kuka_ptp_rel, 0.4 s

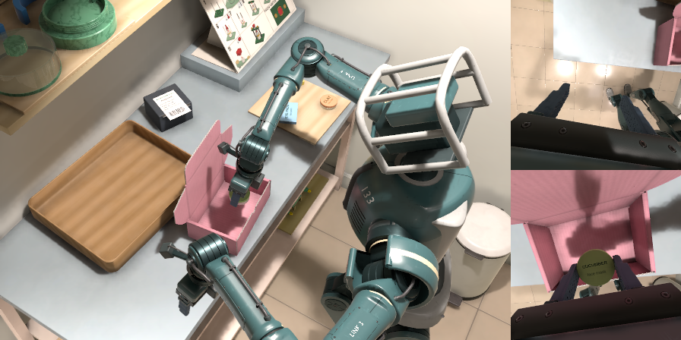R joints 98 30 -108 110 79 -75 93, 443 -98 969, 20 -5 -98, -19 -98 1, 57. L joints 132 64 -122 112 105 -81 18, 433 293 1116, 16 -8 -98, -43 -90 0, 86. Torso joints 446. Base. Camera 194 867 2290, 13 -62 -77, -97 -23 1

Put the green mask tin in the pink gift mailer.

R: PTP_REL {A1 -5.90, A2 -1.21, A3 -2.87, A4 -2.02, A5 -6.64, A6 3.65, A7 1.89}
R: GRIP(52.0)
L: PTP_REL {A1 0.01, A2 0.05, A3 -0.01, A4 0.06, A5 -0.03, A6 0.00, A7 0.02}
